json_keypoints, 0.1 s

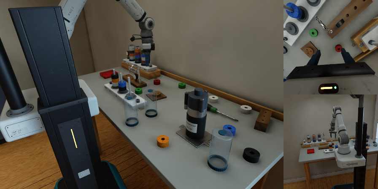R 123 -526 163, 0 1 -100, 82 -57 -1, 70. Base. Camera -808 3 465, 80 -41 -44, -48 -88 -6
{"arm": {"points": [123.2, -527.8, 283.2, 86.5, -500.7, 163.5, 160.4, -551.4, 162.9]}, "base": [0.0, 0.0, 0.000]}

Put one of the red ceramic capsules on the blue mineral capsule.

{"arm": {"points": [127.5, -560.4, 242.0, 91.6, -533.5, 122.1, 163.6, -586.8, 122.0]}}
